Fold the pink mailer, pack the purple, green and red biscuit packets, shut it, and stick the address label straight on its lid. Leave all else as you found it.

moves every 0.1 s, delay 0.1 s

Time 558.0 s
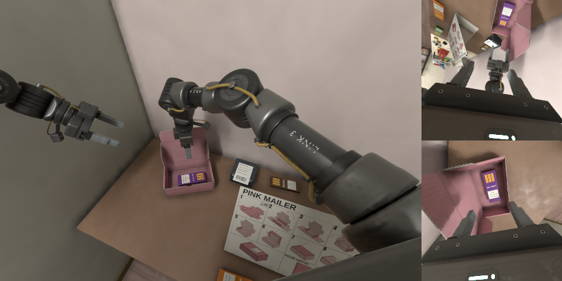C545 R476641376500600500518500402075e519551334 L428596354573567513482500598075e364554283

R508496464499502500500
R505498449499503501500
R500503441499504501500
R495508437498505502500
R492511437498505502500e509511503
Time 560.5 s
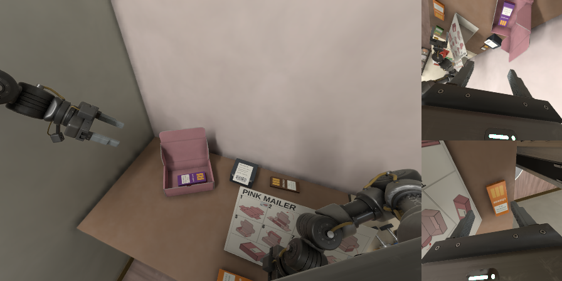C545 R545678269470595495467484407080e623600305 L428596354573567513482500598075e364555283

R555505471501504495500
R556503472503504495500
R557504474504504494500
R558505475505504493500
R554509476505504494500e516480472
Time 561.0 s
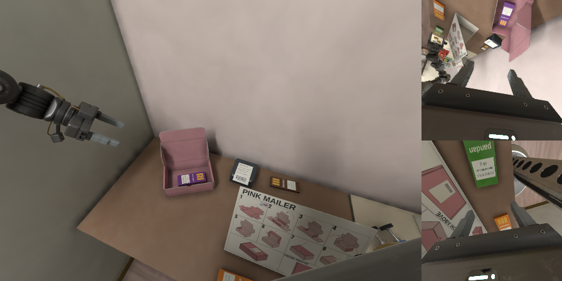C545 R573681255480598499459491409080e647588274 L428596354573567513482499598075e364555284

R547512478504504495500
R534517482504503496500
R521518486
R509513492
hold
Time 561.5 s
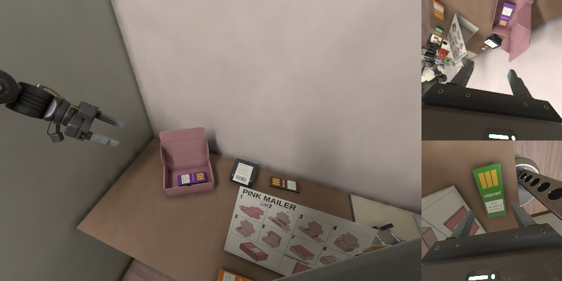C545 R592687246487599506454499411080e651583264 L428596354573567513482500598075e364554283

R500501500500500499500
R499500500
R499500500
hold
R500507498500501500500
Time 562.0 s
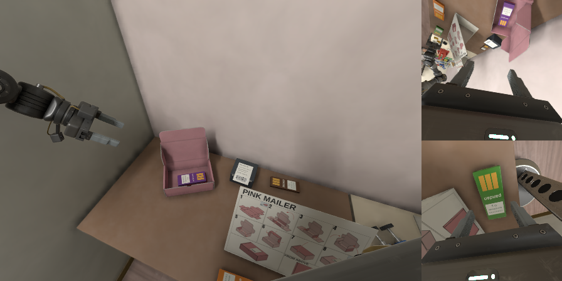C545 R592688245488599506454500411080e651584264 L428596354573567513482500598075e364554283

R501520496
R501528495500501500500
R499528498
R498522500
R498516501
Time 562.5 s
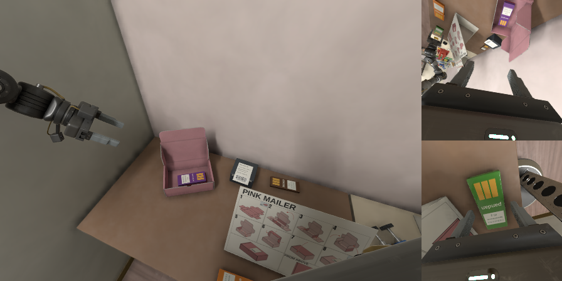C545 R592698244488599506453500412080e648591263 L428596354573567513482500598075e364554283

R499509500
R500504500
hold
hold
R500500500500500500496
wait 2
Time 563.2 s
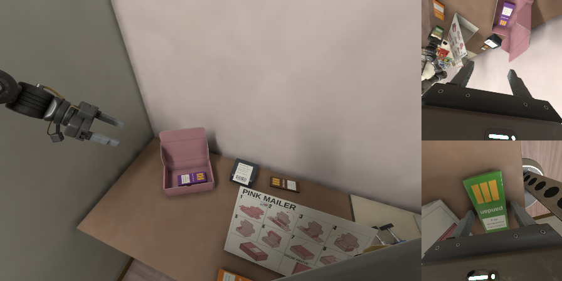C545 R591702244488599506453500412080e647594263 L428596354573567513482499598075e364554283

R500499500500500500496
R500499500500500500496
R500500500500500500496
R500500500500500500496
R500500500500500500496
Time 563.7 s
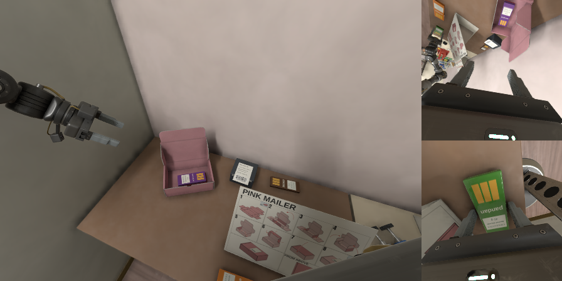C545 R591702244488599506453500412070e647594263 L428596354573567513482500598075e364554283

R500500500500500500496
R500500500500500500496
R500500500500500500496
R500500500500500500496
R500500500500500500496
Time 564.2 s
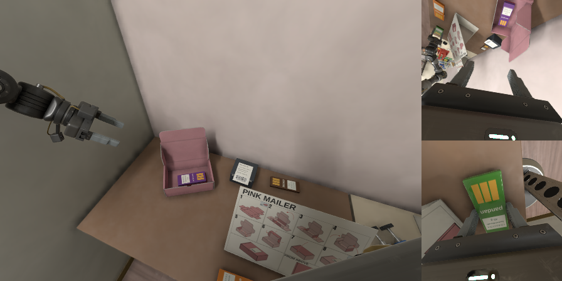C545 R591702244488599506453500412060e647594263 L428596354573567513482500598075e364554283

hold
R500500500500500500496
hold
R500500499500500500506
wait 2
R500500500500500500506
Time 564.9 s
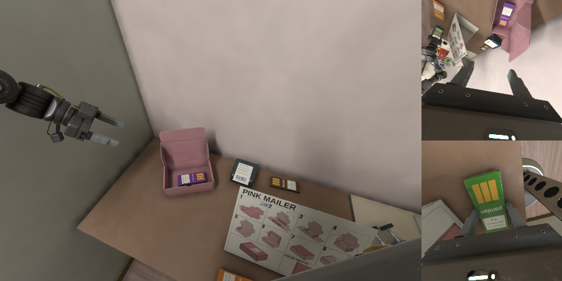C545 R591702244488599506453500412057e647594263 L428596354573567513482500598075e364554283

hold
R499497501
R493484503500499501506
R486469507499498503500
R472462514499495505500
R459466520499493507506
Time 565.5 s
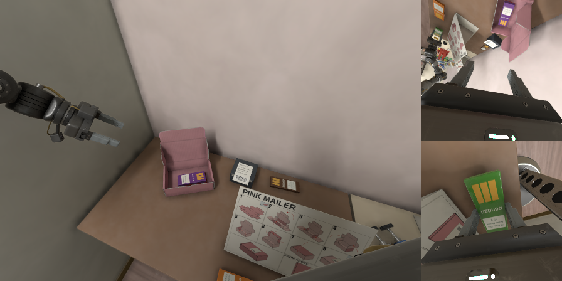C545 R586692247484599505456497410056e649589264 L428596354573567514482499598075e364554284

R449474525499492509500e494503521
R446481527499491510500
R445486528499491510500
R444487528499491509506
R445488529500492508500
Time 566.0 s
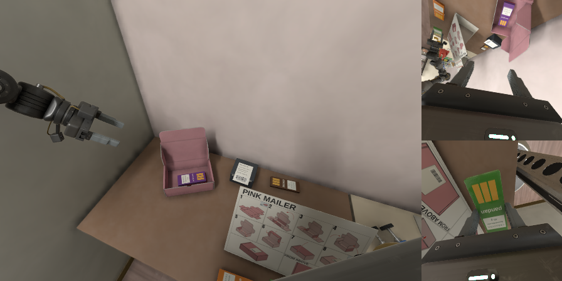C545 R559682260469595500471490405056e643594277 L428596354573567513482500598075e364554283

R445488529500492507500
R447487529500492506500
R448486531500492505500
R449484532501493504500e446506564
R450484533501494503506e440498564
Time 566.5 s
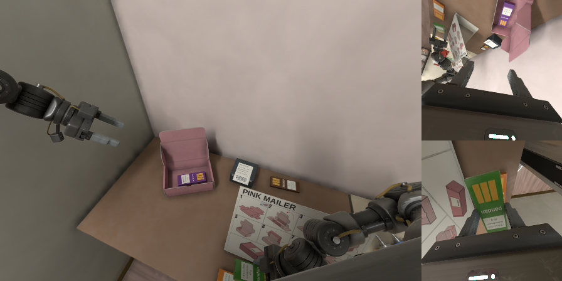C545 R532675276459591496485489402056e622602304 L428596354573567514482499598075e364554283

R452482533501494502500e437489562
R453481533500494501500
R454480535500495499500
R456480536500496498500
R458479538500496497500
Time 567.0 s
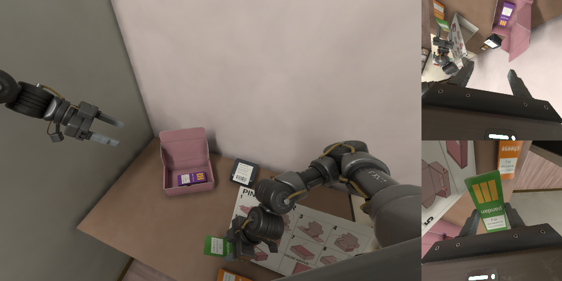C545 R509666293459591493494490401055e592593330 L428596354573567513482500598075e364554283

R460479539499496496500
R463479542499495495500
R465479545500495494500
R469480548501495494500e461463515
R473480551502496493500e465464512
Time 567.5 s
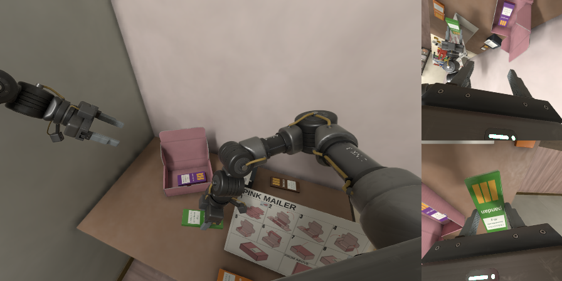C545 R492657312467594489501489401055e573580340 L428596354573567513482499598075e364554283

R478481554503495493500e468468508
R481483555504495494500e469472505
R484485557504494494500
R487486559505494494500
R489488560505495495500
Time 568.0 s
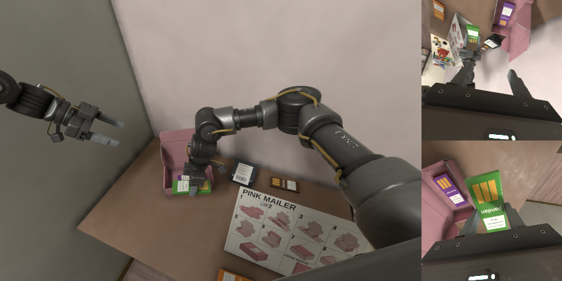C545 R482649339479597491510493401055e557564344 L428596354573567514482499598075e364555283

R489490560505495495500
R489492557505496496500
R488494552504497497500
R490497543
R492498533502499499500
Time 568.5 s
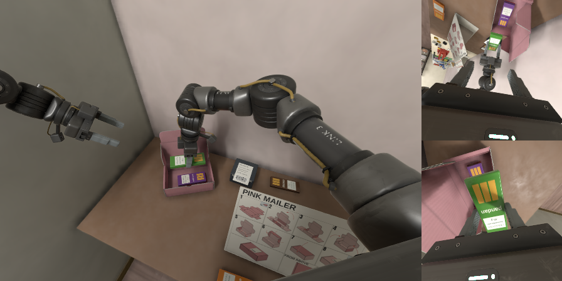C545 R476645367486599496517498401055e539557341 L428596354573567513482500598075e364555283

R495499520
hold
hold
R502500500500500500506
hold
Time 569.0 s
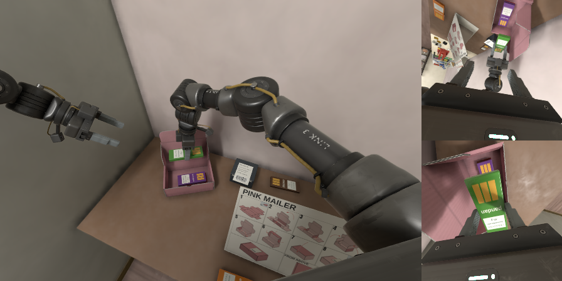C545 R475644374487599497517500402055e529557338 L428596354573567513482500598075e364555283

hold
hold
hold
hold
hold
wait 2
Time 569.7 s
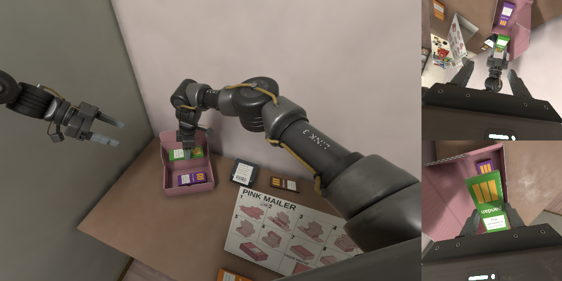C545 R475644374487599497518500402055e529557338 L428596354573567513482500598075e364555283

R501499499
hold
hold
hold
R500501500 L501501500
R500506500e501503500 L500505500e500505501
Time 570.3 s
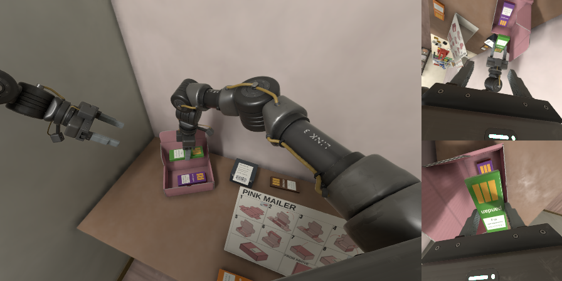C545 R475644374487599497518500402055e529557338 L428596354573567513482499598075e364555283

R500512499e501510501 L500512500e500512500
R500518500e502517501 L500518500e500519500
R500522500e501523500 L500522500e500524500
R500528500e500528500 L500528500e500527500
R500531500e499530499 L500531500e500529500
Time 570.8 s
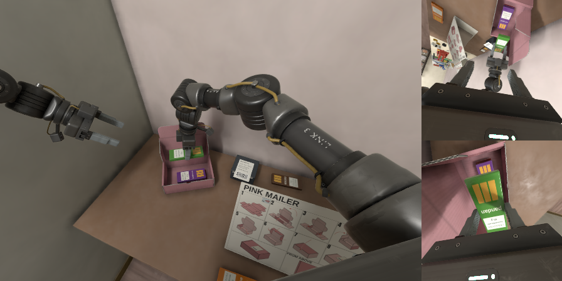C545 R475644374486599497518500402055e529554339 L428596354573567513482500598075e364553283

R500530500e499528499 L500530499e500528500
R500525500e500525500 L501525499e500525500
R500523499e501524500 L501524499e500524500
R500523499e501524500 L500523500e501524501
R501523500e501523500 L500523500e501524501
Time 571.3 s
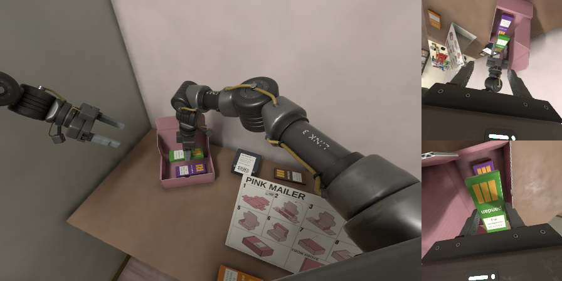C545 R475646374486599497518500402055e529556338 L429597354573567513482500598075e364554283

R500523501e500523500 L500524500e500523500
R500523500e500523500 L500524500e500523500
R500522499e501523500 L500522499e500523500
R500521500e501522500 L500521499e500522500
R501522500e501523500 L501523499e500523500
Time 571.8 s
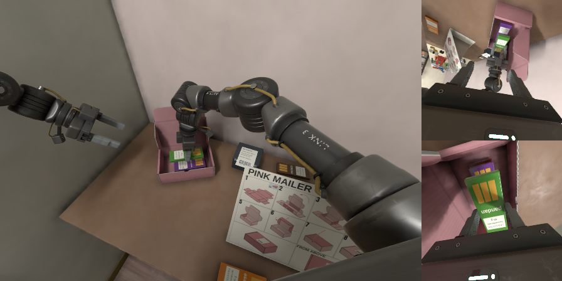C545 R475646374486599497518500402055e529556338 L428597354573567513482500598075e364554283

R500521500e501522500 L501521500e500522501
R500517500e502519501 L500517500e501520501
R500510500e502512501 L500510500e501512501
Le500506500
hold
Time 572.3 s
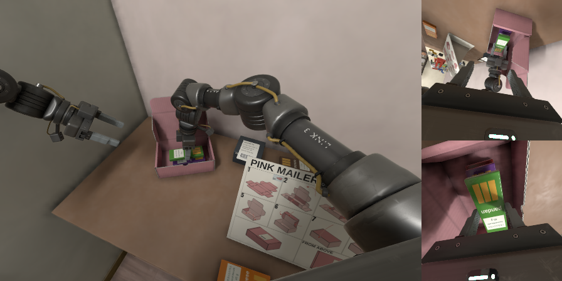C546 R475644374487599497518500402055e530555338 L428596354573567513482500598075e364554283

hold
hold
hold
R500510502
R501519504
R501521503
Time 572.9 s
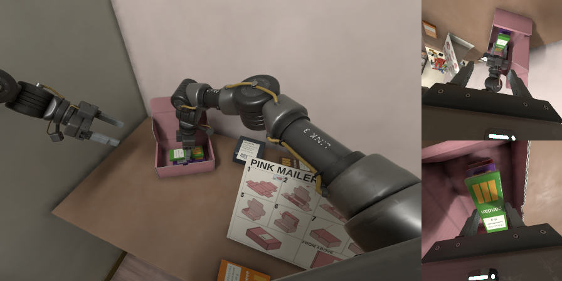C545 R475645374486599497517500402055e529556338 L428595354573567513482500598075e364554283

R500514503501500501520
hold
hold
hold
hold
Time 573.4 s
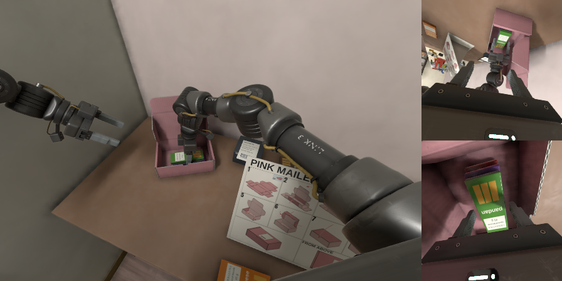C545 R475651376486599498518500402075e527561337 L428595354573567513482500598075e364554283

hold
hold
R500483500 L506487506
R501465497 L512475513e511480513
R506455488 L522472523e521474522
R515459476 L530478531499500501495e531475531
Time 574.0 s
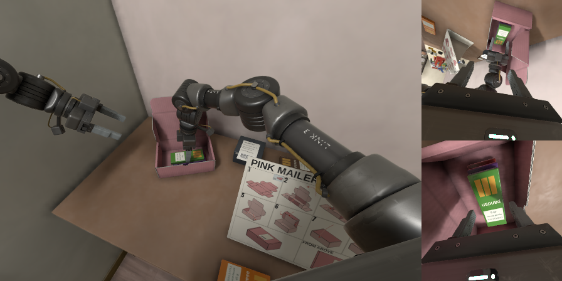C545 R475643375486599498518500402075e530557338 L431590357573567513482500598075e367551286

R526471468499500503500 L535483537
R537485467498500506500 L536487540
R548494480497500512500 L536488540
R553498495496500517500e593511502 L536489540
R556499508495500519500 L536490539
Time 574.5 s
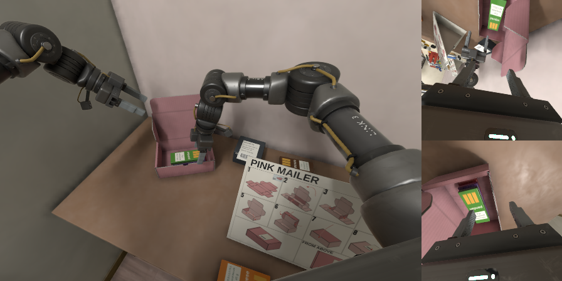C545 R494632363472596496517501402075e570551345 L450582378573567512483501599070e393538306

R552500515496499519525 L536491539500499500500
R534501528497499515500 L534493538
R512502540498500509500 L529495536501499500500
R496501541499500505500 L522502528
R491501533 L512510520
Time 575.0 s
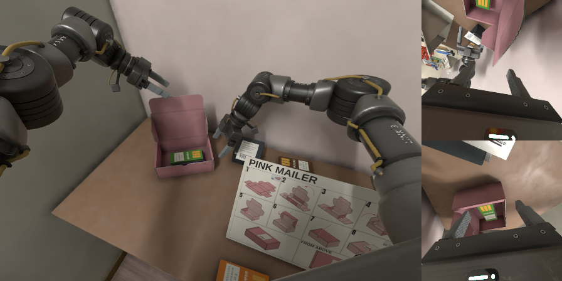C545 R507632375452587491518500402100e587556342 L464578394573567513482500598070e423533315

R493500518500500501500 L505510510
R498500507 L503505503500500500500
hold
hold
hold
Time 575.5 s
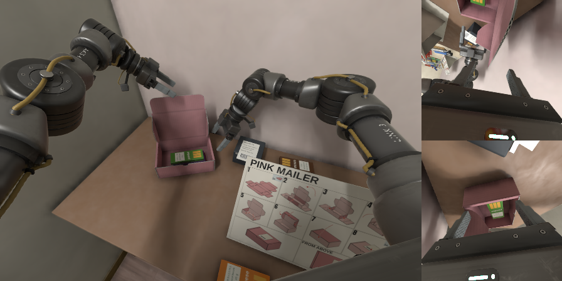C545 R506632382450586491518500402100e581556343 L468581398573567513482500598070e431539316

hold
hold
R498500500 L499500500
L499500500
hold
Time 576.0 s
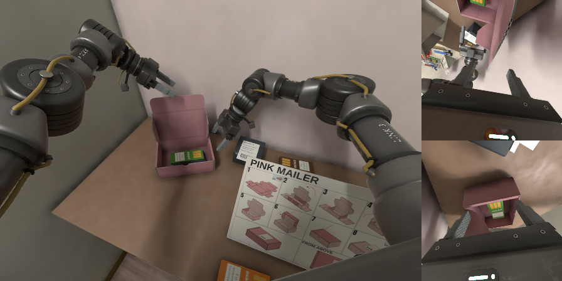C545 R506632382451586491518500402100e581556343 L467581398573567513482500598070e431539316

hold
hold
hold
R497509500500501498500 L501512498499501500480
R493519501500502496500 L502524498498502499460
R492524500 L501530499498501499460
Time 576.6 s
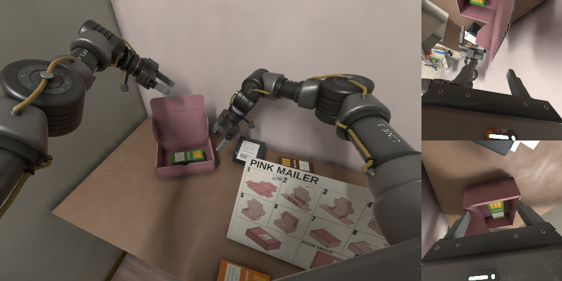C545 R506633382451587491518500402100e580557344 L467582398573567512483501598070e431540317

R493522501500501498500 L500527500499500499460
R497519500 L500518499500500500460
R499516499 L501511498500500500464
R501512498 L501504499
hold
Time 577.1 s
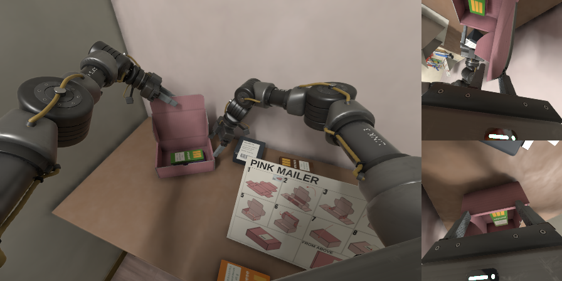C545 R503642383453588492516500401099e575562344 L468594397574567510484503599030e431547317

hold
hold
hold
hold
hold
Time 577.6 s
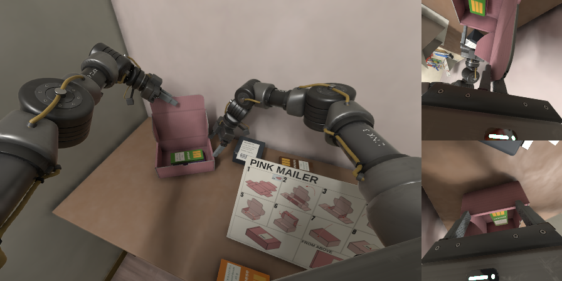C545 R502642383452588492516500401099e575562344 L468594397574567511484503599002e431547318

hold
hold
L500500503
L501500504
hold
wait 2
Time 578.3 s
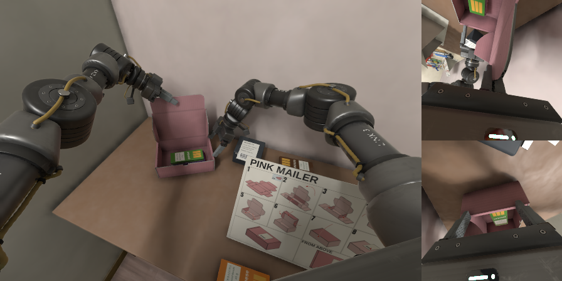C545 R503642383452588492516500401099e575562344 L468594398574567510484503599002e432548318

L501503499507499500500e473485497
L502505493513500501500e443482492
L504504487516501503500e429495488
Re498502499 L503504488517501503500e434516485
L503505488521500503500e437534481
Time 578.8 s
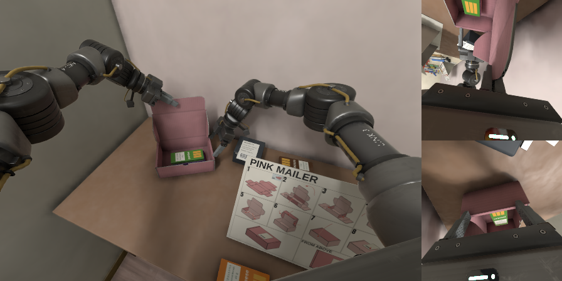C545 R503642384453588493515500401099e575562345 L469594395572567520484488598002e415543316

L504506487527500504500e440546476
L504508485531501504500e448556472
L504511484536501504500e456565468
L505515481546501505500e459571459
L507519476553501506500e465577451
